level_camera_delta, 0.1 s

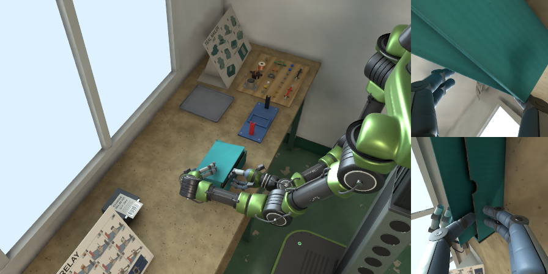R 115 1360 971, -72 59 37, 52 81 -28, 13, tips 0 -15 145, 12 15 147, -12 15 147. L -9 1348 1021, 48 42 77, -81 55 21, 88, tips 0 53 145, 12 -51 147, -12 -52 147. Base. Camera 2243, 0 75 67, 100 0 0

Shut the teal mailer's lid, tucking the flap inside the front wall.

R529494484500500500506t500494502i500501500m500500500 L501504498502502504498t500501500i500505500m500500500
